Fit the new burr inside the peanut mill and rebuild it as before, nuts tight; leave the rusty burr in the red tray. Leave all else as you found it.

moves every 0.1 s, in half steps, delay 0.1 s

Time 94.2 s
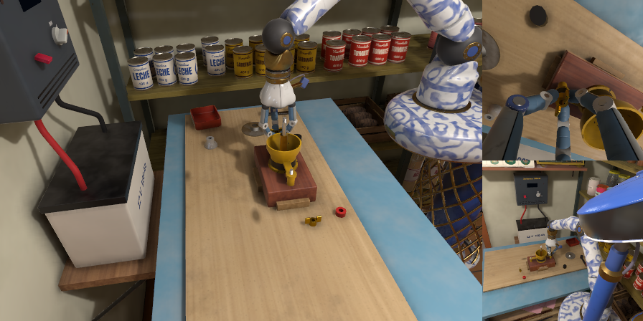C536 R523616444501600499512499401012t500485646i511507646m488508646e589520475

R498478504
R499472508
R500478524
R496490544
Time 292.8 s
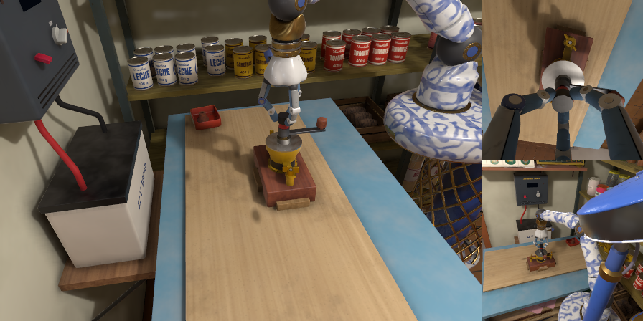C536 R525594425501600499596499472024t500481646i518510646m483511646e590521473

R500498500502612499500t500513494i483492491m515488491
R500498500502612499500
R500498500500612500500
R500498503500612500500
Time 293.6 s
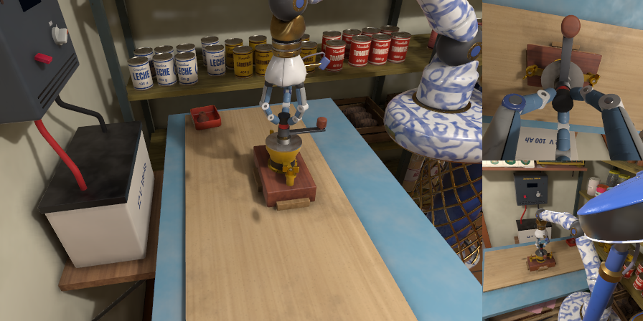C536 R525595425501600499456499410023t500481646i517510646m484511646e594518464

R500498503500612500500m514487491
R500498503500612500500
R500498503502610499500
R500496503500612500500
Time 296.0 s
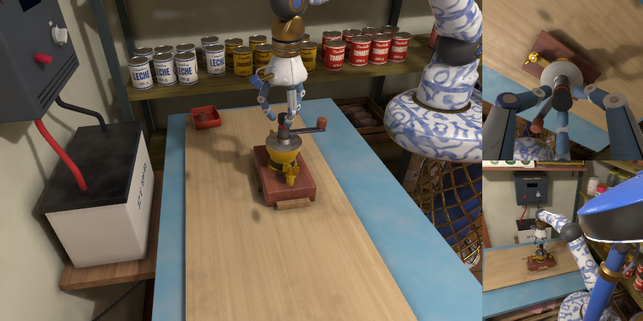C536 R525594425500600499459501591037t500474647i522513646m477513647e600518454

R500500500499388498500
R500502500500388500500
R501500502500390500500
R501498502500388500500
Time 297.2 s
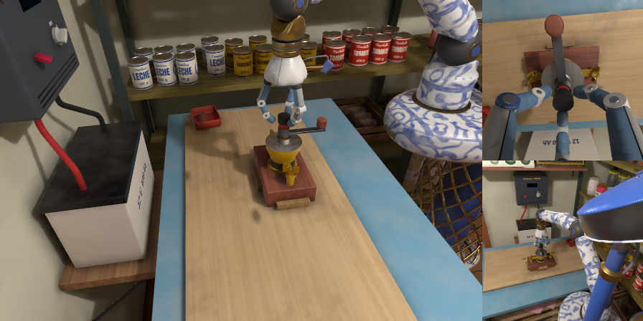C536 R525594425500600499473499404037t500474647i522513646m477513647e594518466

R500500500500388500500
R500500500500388500500
R500498500500388500500
R500498500500390500500
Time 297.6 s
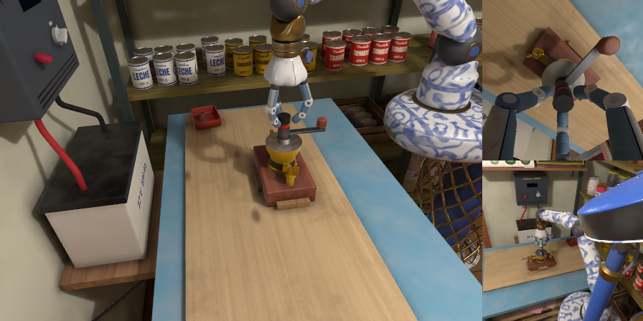C536 R525595425500600499543499410037t500474647i522513646m477513647e592519468

R500500500500388500500
R501502502500388500500
R501500502500388500500t500503500i498499500m502499500
R500498500500390500500t500506500i496498500m505497500
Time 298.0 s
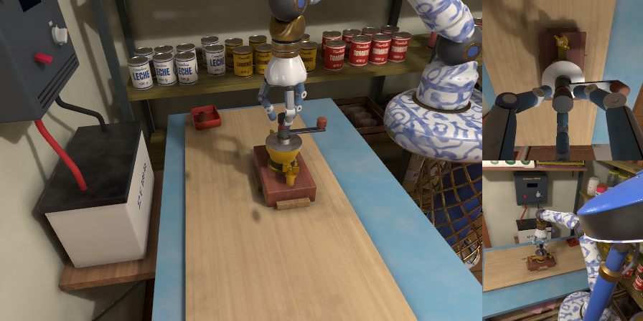C536 R525594426501600499598499480036t500474647i522513646m477513647e590521473

R500500500498394501500
R500500500498430501500t500506500i496498500m505497500
R500498500500472500500t500506500i496498500m505497500
Rt500501499i496497500m501500499
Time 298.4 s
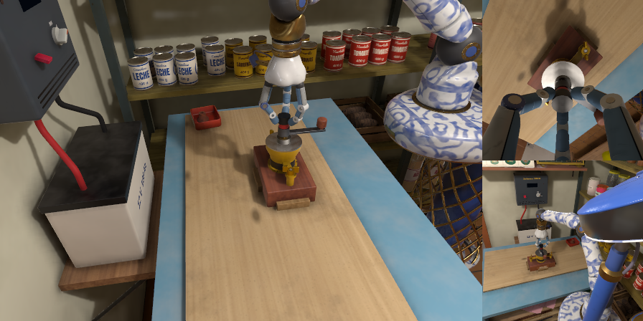C536 R525594425500600499595500531026t500480648i518511647m481511647e588522475

Rt500504498i498498499m504498498
Rt500508496i492495496m510494495
Rt500512495i489493494m514492494
R502500499500522500500t500515493i484491491m518490491
R501500502500564500500t500517492i482489489m519488489
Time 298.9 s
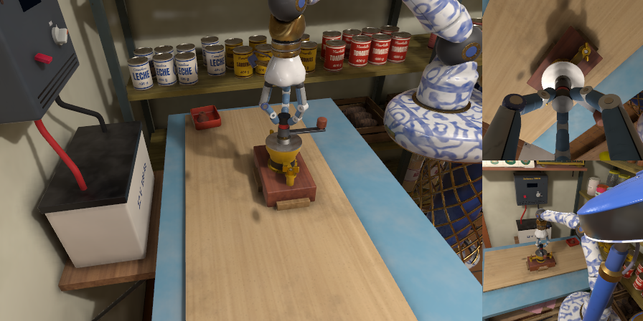C536 R525594425501600499596500530024t500481647i517510646m482510647e588522475

R501498502500598500500i481490489
R500498500500610500500t500518492i480490489m520487488
R500498500500612500500t500520490i478489487m522485486
R500498500500614500500t500521489i475487485m524483484
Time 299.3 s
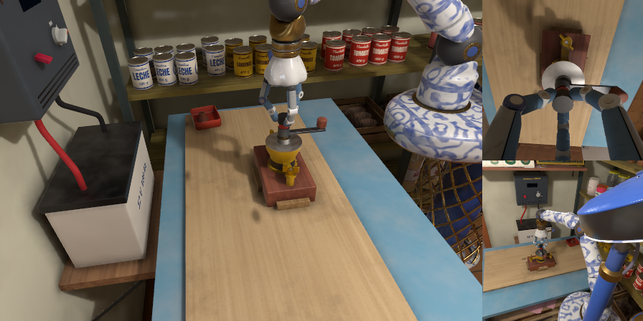C536 R525595426500600499588499452023t500482647i517510646m483511646e591520472

R500498500500614500500t500522488i474486483m525482482
R500498500502614499500i474487483
R500498500502614499500
R500498500500614500500
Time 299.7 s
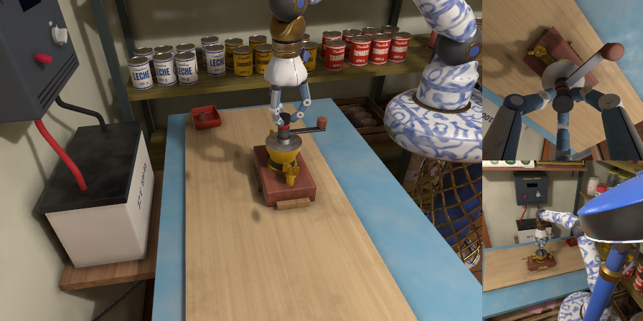C536 R525595425501600499524499403022t500482647i517509646m483511646e593519468

R500498500500614500500
R498498501500614500500
R498498501500612500500
R498498501500614500500
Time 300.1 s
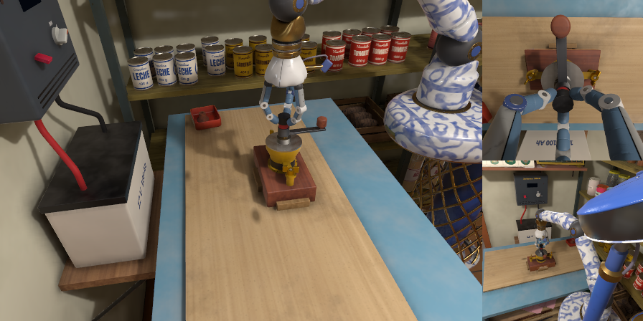C536 R525595425500600499444499417022t500482647i517509646m483511646e595518464

R498498501500602500500
R498496501500580500500i473488483m524481483
R498496501500562500500
R498498501500556500500
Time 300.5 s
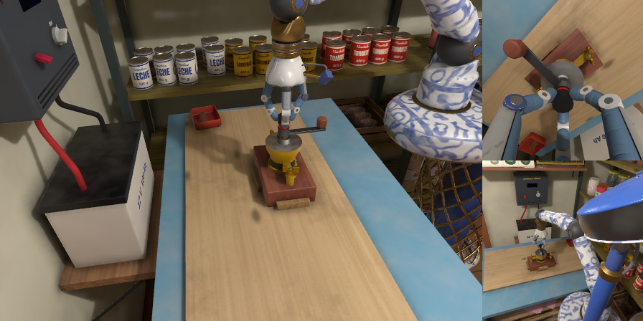C536 R525595425501600499406500465022t500482647i517510646m483510646e596518461

R498496504500554500500
R498496504500554500500
R498496504500554500500
R500496503500556500500
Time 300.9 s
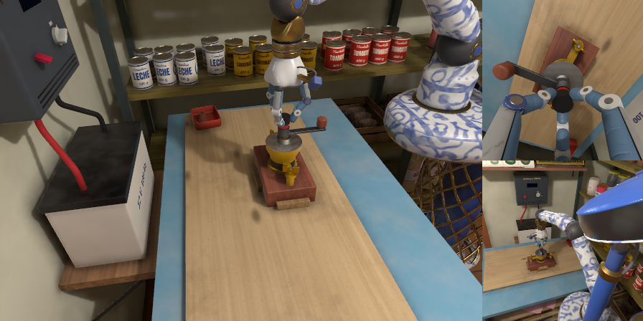C536 R525595425501600498400501504022t500482647i517510646m483510646e597518459

R500496503501556502500
R500496503501554502500
R498496504500554500500
R498496504500554500500
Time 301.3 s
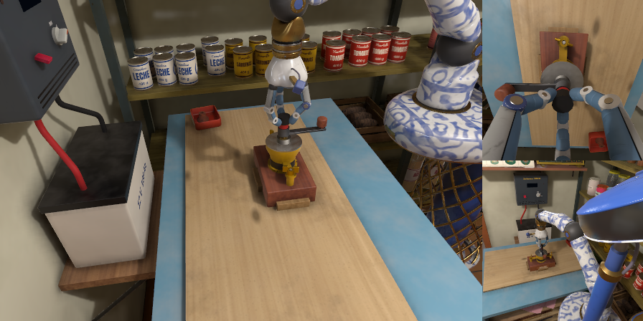C536 R525595425500600499408501539022t500482647i517510646m483510646e598518457

R501496504500554500500
R501496504500554500500
R501496504500554500500
R501496504500554500500
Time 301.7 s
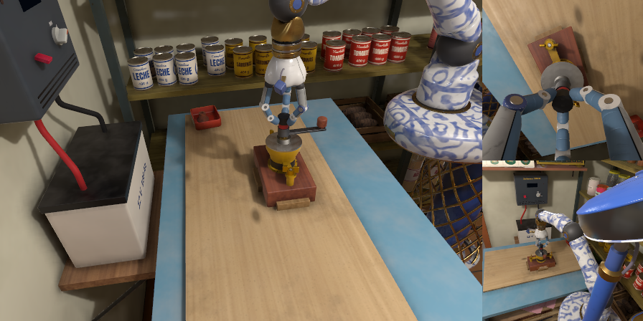C536 R525595425500600499430501572022t500482647i517510646m483510646e599518456

R501496504500556500500
R501496504502556499500
R500496503502554499500
R500496503500556500500m522480483
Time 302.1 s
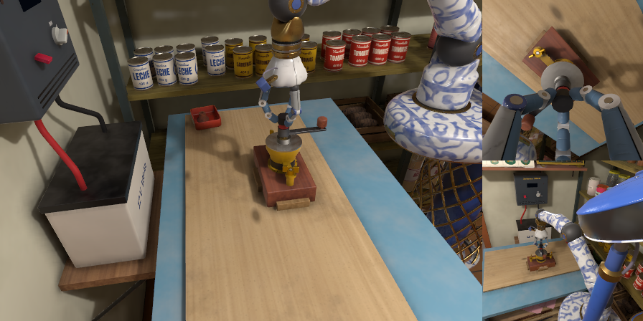C536 R525595425501600499464501593022t500482647i517509646m484511646e599518454

R500496503501548502500
R500496503501534502500
R500500500500500500500
Ri472489483m521478483
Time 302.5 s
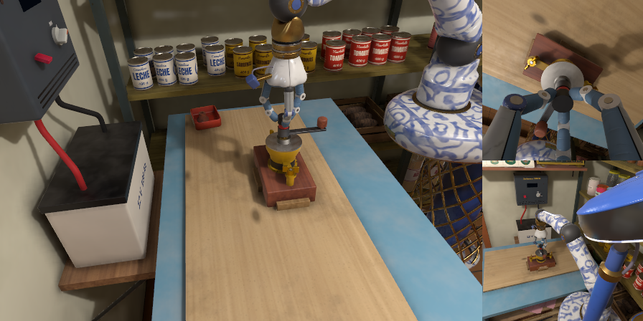C536 R525595425500600499489501599022t500482647i517509646m484511646e600519452

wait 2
R501498502
Rt500521489i474488484m522481484
Rt500510496i487494494m511490494
Rt500499500i499500500m500500501
R501496502i500501500m499500500
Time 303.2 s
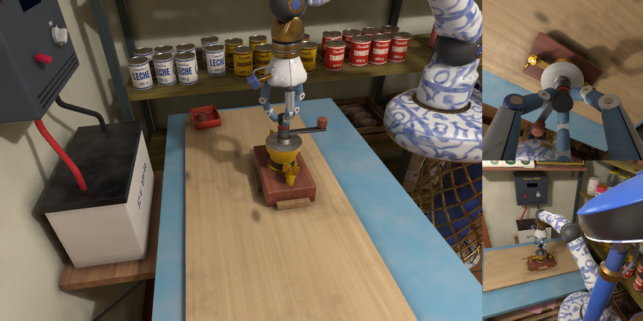C536 R525595425501600499486501599023t500481647i517509646m484511646e600519452

R500498500t500499500i501502500m498501500
Rt500499499m498501499
Rt500498499i502502499m497501499
R500494500t500490499i507504500m492503500
R500486500t500486500i512507500m488506500
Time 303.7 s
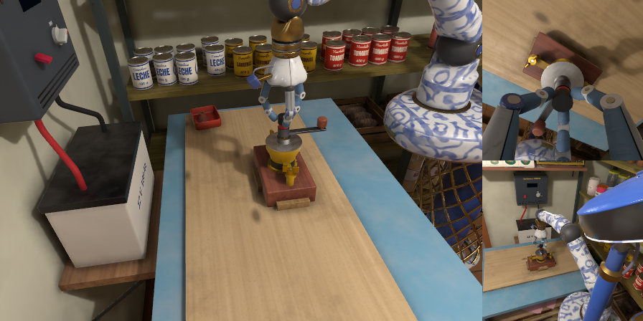C536 R525595425501600499487501599029t500478647i519511646m481513646e600519452

R500470500t500486500i513507500m488506500
R500452500i509505500
R501444502
R501444502
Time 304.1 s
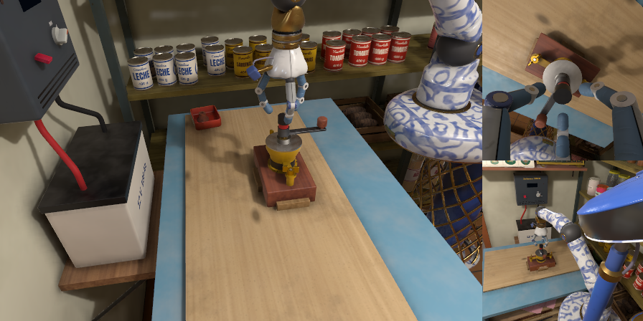C536 R525589425500600499487501599057t500463647i531518646m469518646e600518453

R500456500
R500470500
R500484500
hold
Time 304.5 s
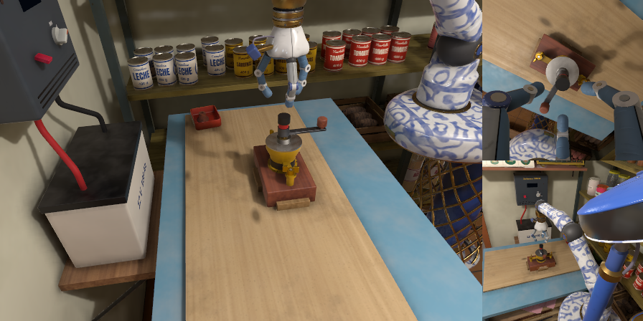C536 R525580425500600499486501599060t500462647i533519646m468519646e601517454

hold
hold
hold
hold
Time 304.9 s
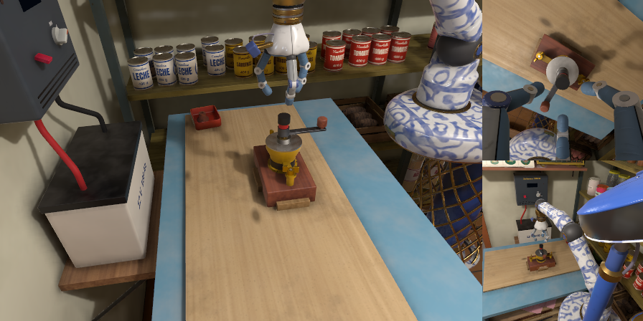C536 R525579425501600499487501599060t500462647i533519646m468519646e601517454

hold
hold
hold
hold
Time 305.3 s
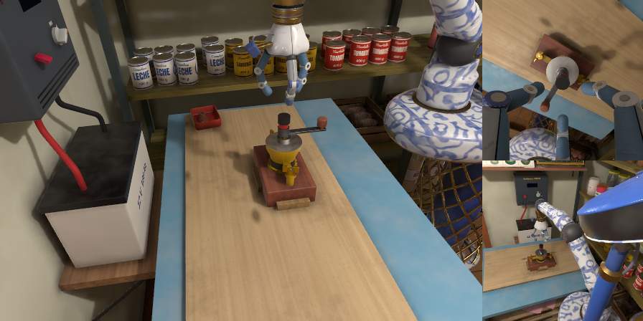C536 R525579425501600499486501599060t500462647i533519646m468519646e601517454

done
